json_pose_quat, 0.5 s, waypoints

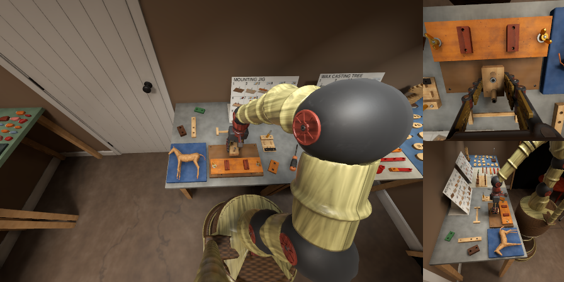R 442 59 76, 0 0 -100, -4 100 0, 51. Base. Head 0 58. Camera 44 192 802, 52 0 -85, 0 -100 0
{"arm": {"position": [0.442, 0.059, 0.076], "rotation": [0.002, 0.018, -1.000, -0.002], "gripper": 0.051}, "base": [0.000, 0.000, 0.000], "head": [-0.003, 1.020]}

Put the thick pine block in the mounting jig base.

{"arm": {"position": [0.442, 0.059, 0.048], "gripper": 0.066}}
